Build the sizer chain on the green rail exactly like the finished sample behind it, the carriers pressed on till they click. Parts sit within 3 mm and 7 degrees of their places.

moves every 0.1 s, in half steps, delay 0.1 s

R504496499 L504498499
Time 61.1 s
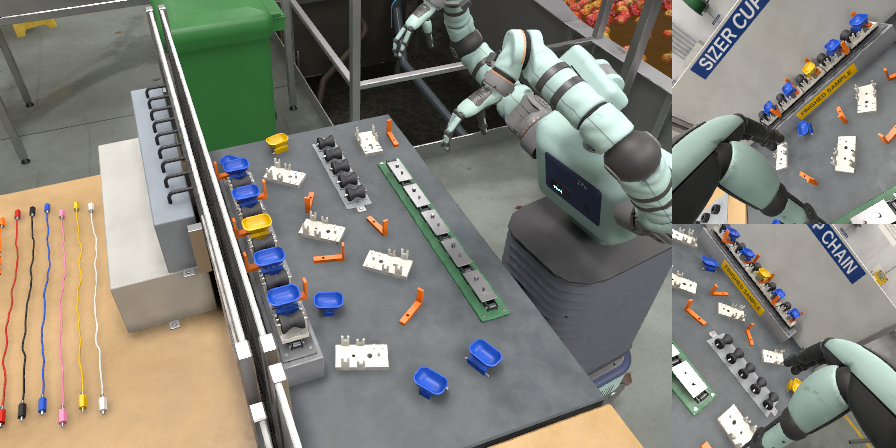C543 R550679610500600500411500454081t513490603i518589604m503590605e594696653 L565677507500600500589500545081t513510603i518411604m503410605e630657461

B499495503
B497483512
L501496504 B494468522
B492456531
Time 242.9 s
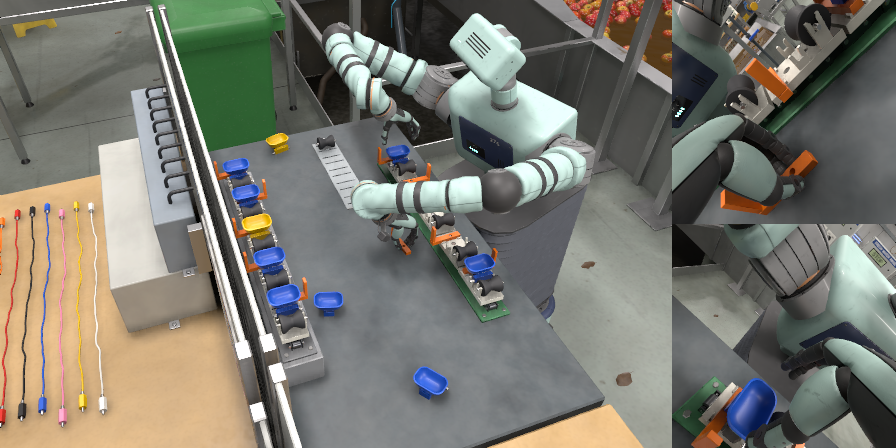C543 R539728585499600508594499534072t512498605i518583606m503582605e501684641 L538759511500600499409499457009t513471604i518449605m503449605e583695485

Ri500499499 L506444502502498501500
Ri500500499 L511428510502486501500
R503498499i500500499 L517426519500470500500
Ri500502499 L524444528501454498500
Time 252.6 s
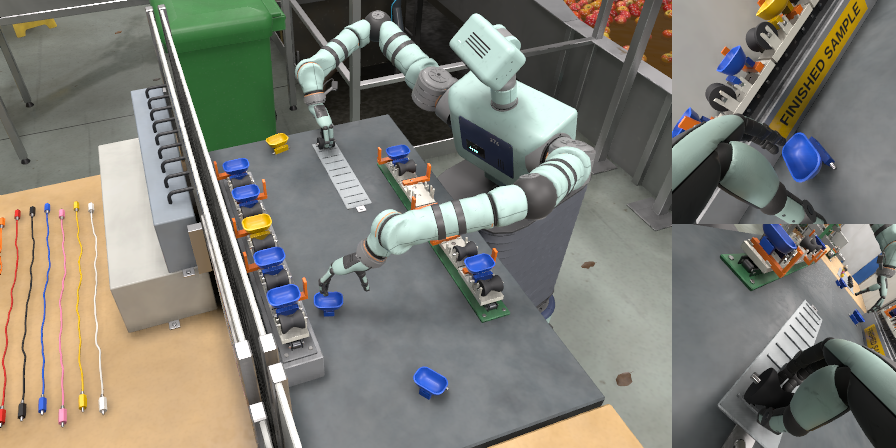C543 R489756619500600500532500405025t513521605i518558605m503559606e531697689 L502744463500600500600500503077t512506605i517416605m503416605e597690475

Rt500505500i500495500m500497500
Rt500504498i500498499m500498499
Rt501514496i500493498m500495498
Rt502522492i500487496m500492497
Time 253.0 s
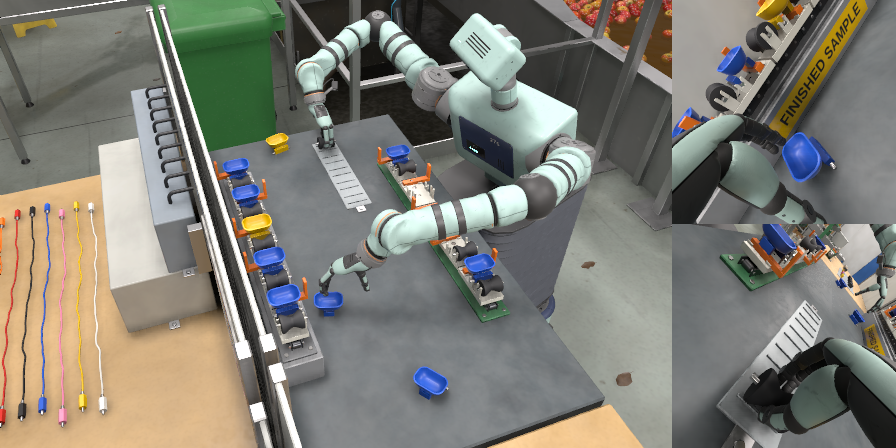C543 R489756619500600500532500405022t513523604i518556605m503558605e531697689 L502744462500600500600500503077t512506605i517416605m503416605e597690475

Rt502524491i499485495m500491497
R504492499
R504468499500498500500t501520493i500487496
R508444496499492502500t501516495i501489497m500493498
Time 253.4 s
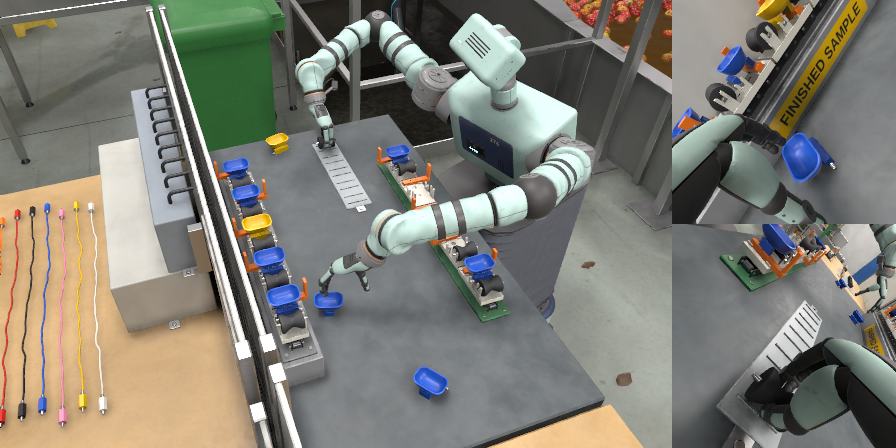C543 R489753619500600500533500406020t513524604i517556605m503557605e532697689 L502744463500600500600500503077t512506605i517416605m503416605e597690475

R522438480499474502500
R537442462500454500500t501519494i500488496
R543460452501442498500t501521493i499486496m501491497
R544480450501440498500t501523491i499485495
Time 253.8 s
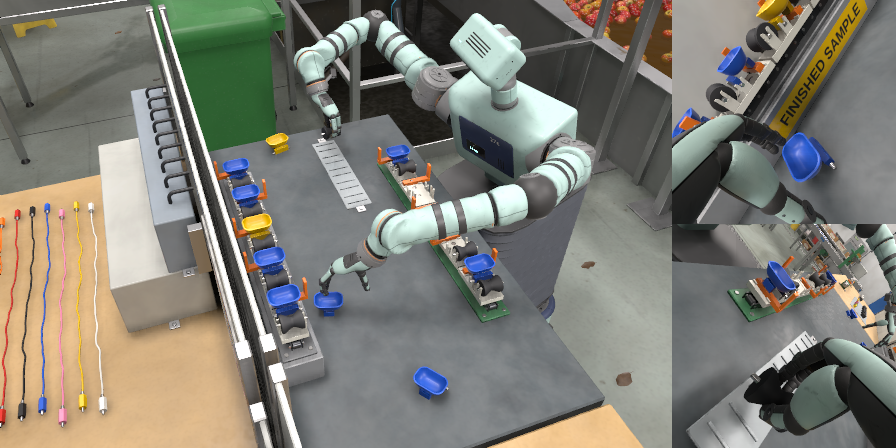C543 R497742611499600500564500423021t513523604i518555605m504557605e526696685 L502744462500600500600500503077t512506605i517416605m503416605e597690475

R546484451500440500500
R547482453500440500500
R547482453500440500500t501517495i500490497m500493498
R546482451500440500500t501518494i500489496m500492497
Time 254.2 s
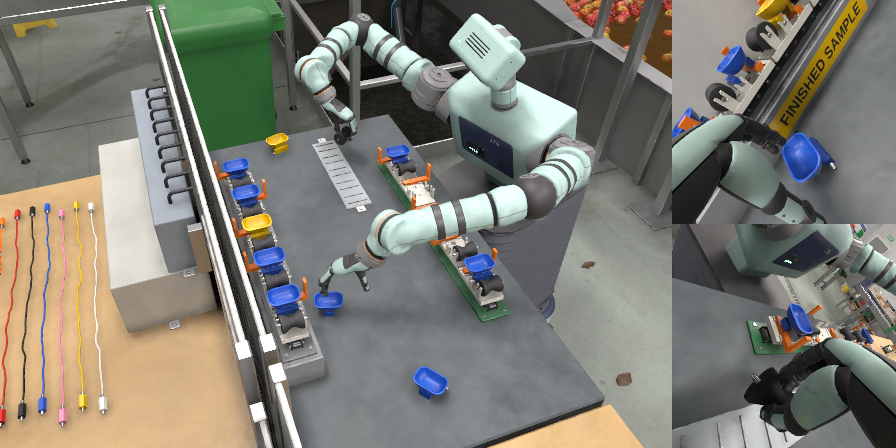C543 R506739600499600500592501460021t513523604i518555605m504557606e515694675 L502744463500600500600500503077t512506605i517416605m503416605e597690475

R546480451500440500500t501517495i500489497e450482427
R546480451501440498500t502520493i499488496
R545480453500440500500t502523492i499487496
R545482453498440499500t502524491i500486495m499491496
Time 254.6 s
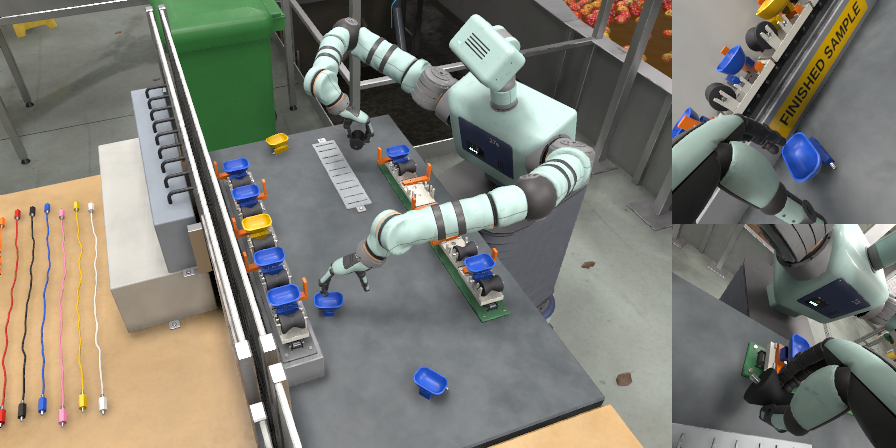C543 R515735589499600500600501506020t513523604i517555605m504557605e505690658 L502744462500600500600500503077t512506605i517416605m503416605e597690474

R547482453498440499500i500486495
R547480453500440500500m500491497
R546480451500440500500
R546482451500440500500
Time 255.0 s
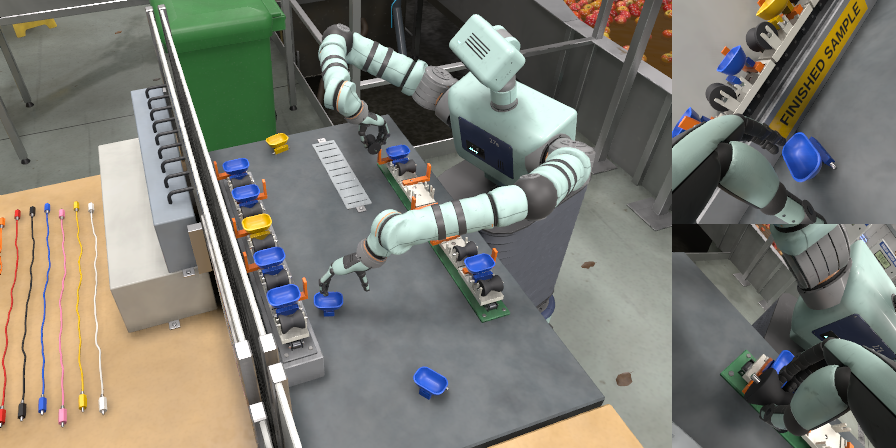C543 R524732580499600500589501545020t513523604i517555605m504557605e500686638 L502744462500600500600500503077t512506605i517416605m503416605e597690474

R545482453500440500500e502472401
R547480453500442500500
R547480453500442500500
R545482453498440499500
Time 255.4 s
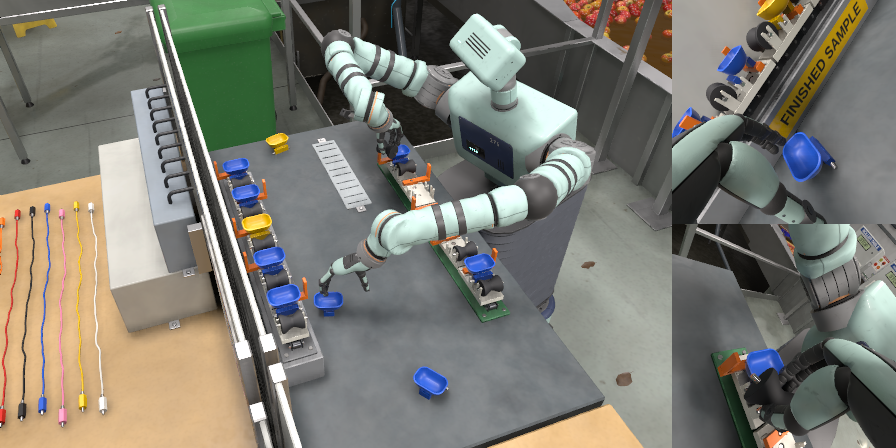C543 R535728568499600500555500584020t513523604i517555605m504557605e502680617 L502744462500600500600500503077t512506605i517416605m503416605e597690475

R544482454498440499500
R544482454500440500500
R545482453500440500500
R547482453500440500500
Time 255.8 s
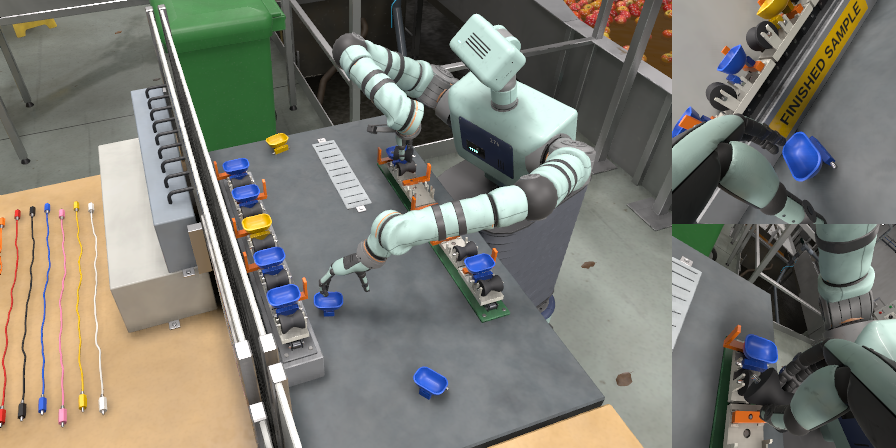C543 R544724557500600500512500599020t513523604i517555605m504557605e512672598 L502744462500600500600500503077t512506605i517416605m503416605e597690475

R546484455498440499500
R544494456498442499500
R534526465498452499500
R524556475498464499500
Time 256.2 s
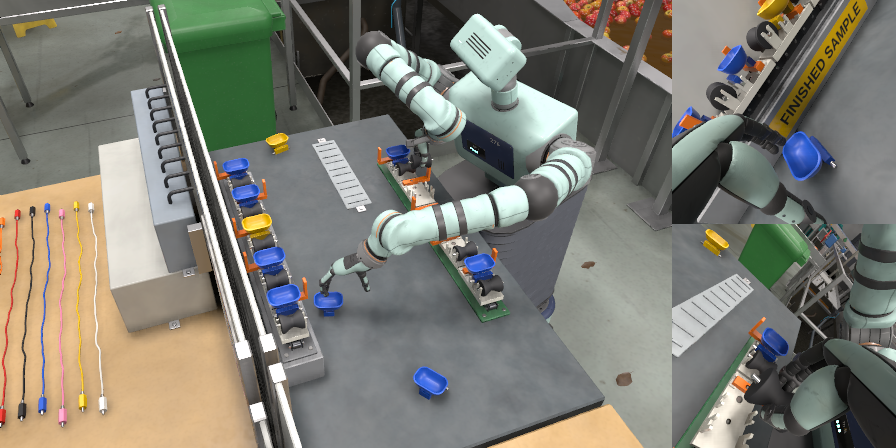C543 R553728547499600500472500596020t513523604i517555605m504557605e524667586 L502744462500600500600500503077t512506605i517416605m503416605e597690475

R513562488498480499500
R503550499
R501526504
R502506505t502520493i500488496m500492497
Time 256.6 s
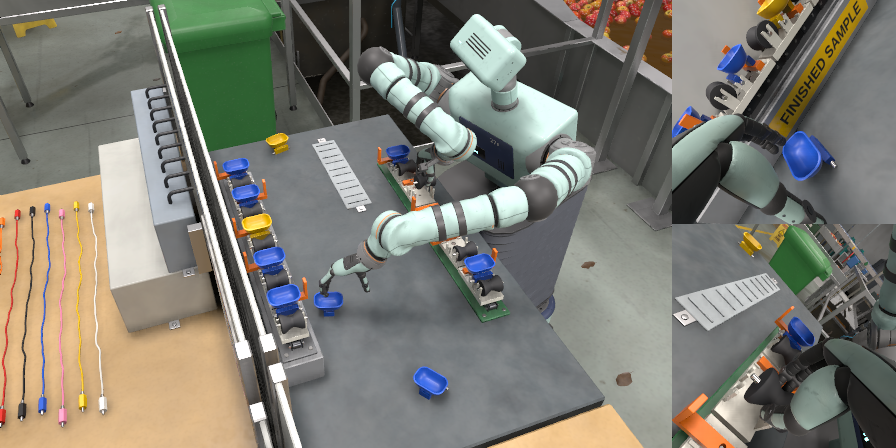C543 R554737546500600500467500594020t513523604i517555605m504557605e523674580 L502744462500600500600500503077t512506605i517416605m503416605e597690475

Rt502516495i500491497m500494498
hold
R499498502
hold
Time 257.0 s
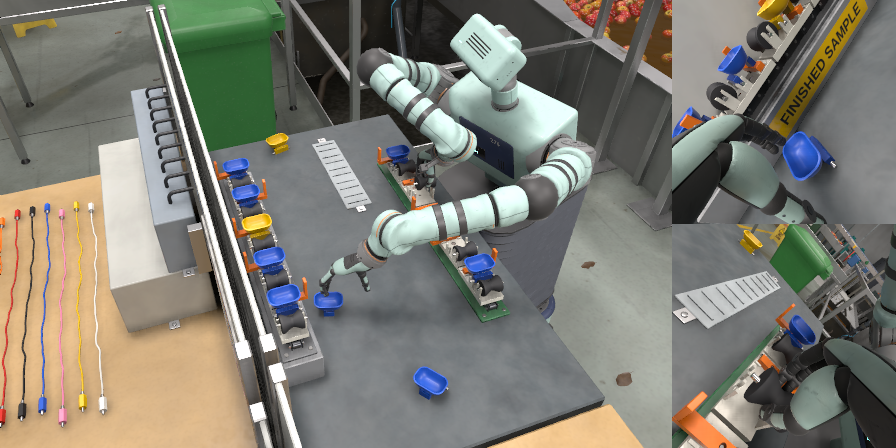C543 R554737546500600499467500594021t514523604i517556605m504557605e523674580 L502744462500600500600500503077t512506605i517416605m503416605e597690475

R499498504
R499496504
R499496504
hold
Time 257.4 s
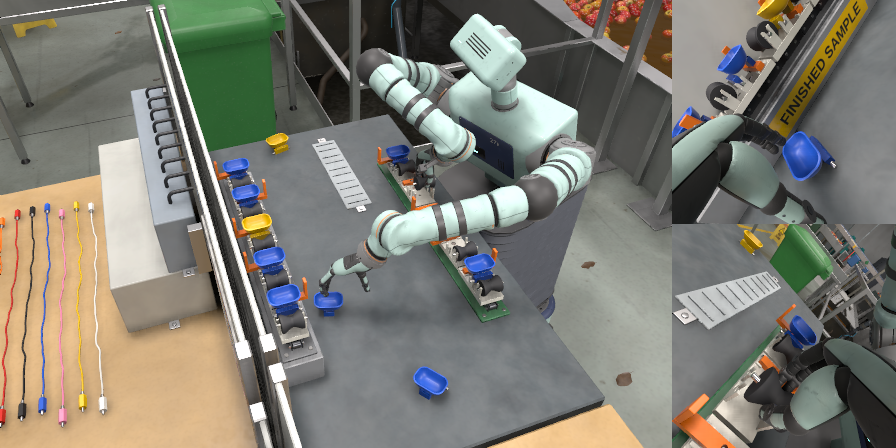C543 R553737546500600499467500594021t514523604i517556605m504557605e523674580 L502744462500600500600500503077t512506605i517416605m503416605e597690475

hold
R499504502506498483500 L472504511
R497512501511494470500 L446514519
R491512501508496477500 L449524511
R491506501 L470526502499500502500
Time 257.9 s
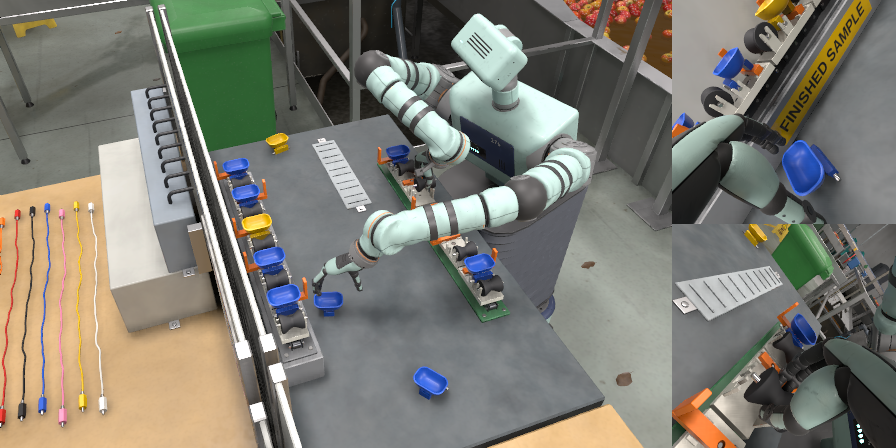C543 R553739546513599505465500594021t514523604i517556605m504557605e520677581 L494747464501600500600499503077t512506605i517416605m503416605e588696480

R499504502498500506500 L489520500
R506508502495500513500t501518495i500489497m500493498 L502516501
R508514503493500519500t502520493i500488496m500492497 L504514501
R507516505493500519500t501517495i500490497m500494498 L501514503
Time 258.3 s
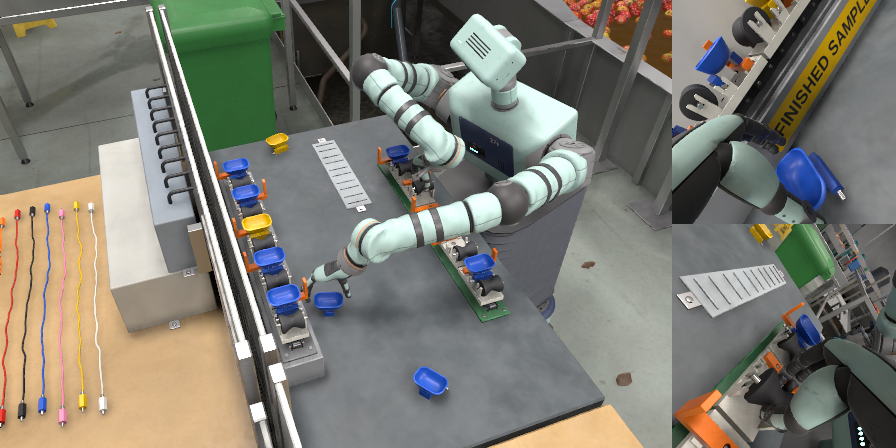C543 R553741546509600503465500594021t513523604i517555605m504557605e521678579 L492752463500600500600500503077t512506605i517416605m503416605e586700480

R505516504495500513500 L501508503
R503516503
R503514503
R501508503
